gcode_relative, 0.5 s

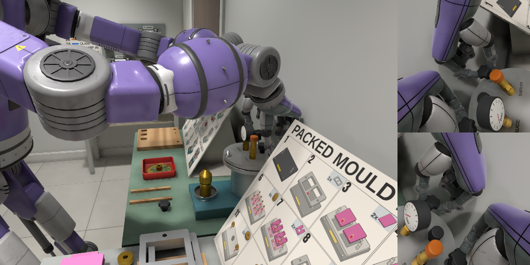R 649 -71 171, 7 -4 -100, 74 68 2, 11, tips 16 29 124, 16 64 125, 7 45 63, -10 43 56. L 629 26 175, 5 14 -99, -83 56 4, 11, tips 16 -29 124, 16 -65 125, 7 -45 62, -10 -43 56. Base. Camera 474 -616 423, 0 93 -37, 100 0 0

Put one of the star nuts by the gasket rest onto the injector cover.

T1 G91 G1 X0.0 Y0.0 Z0.0 A0.0 B0.0 C0.0 S0.0
T2 G91 G1 X-0.6 Y-0.1 Z-5.8 A0.0 B0.0 C0.0 S0.0
T2 M100 (thumb) -0.5 9.6 3.1
T2 M100 (index) -1.2 -9.5 2.6
T2 M100 (middle) 0.0 0.0 1.1
T2 M100 (ring) 0.0 1.1 0.0
